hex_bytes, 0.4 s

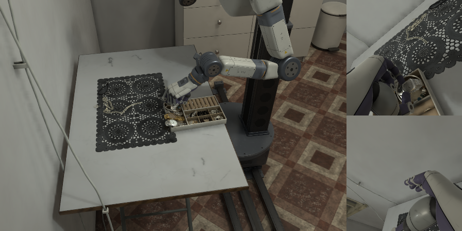R -178 476 1341, 8 11 -99, -99 13 -7, 96, tips 15 -12 123, 21 106 124, 4 106 125, -13 107 122, -28 104 102. L -9 824 986, -14 99 -3, 97 14 21, 7, tips 18 -31 107, 18 -61 108, 6 -45 64, -10 -41 58, -21 -41 52. Base. Camera 858, -1 66 75, 100 2 0

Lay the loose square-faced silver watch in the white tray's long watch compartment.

8008008008008008000008008008008008008008008008008008008008008008007FF80D85B800800800FFF800800800800800800800800800800800800800800800800800800
